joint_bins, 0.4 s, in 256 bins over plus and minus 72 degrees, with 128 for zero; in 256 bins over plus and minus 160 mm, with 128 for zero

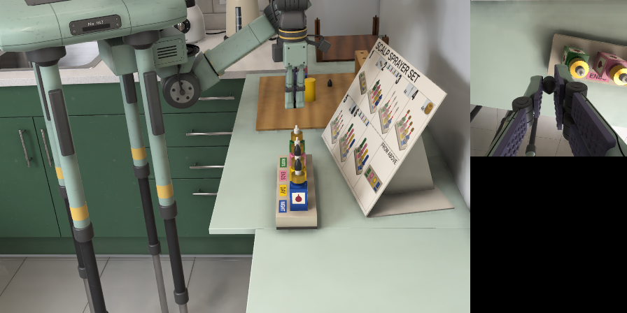R joints 13 118 68 96 -122 -107 79, 378 -411 1078, -1 1 -100, -32 -95 -1, 12. Torso joints 604. Base. Camera -245 -1577 1585, 33 83 -44, 91 -40 -7

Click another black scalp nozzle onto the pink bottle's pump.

156 131 142 101 133 127 130 1 129 128 128 128
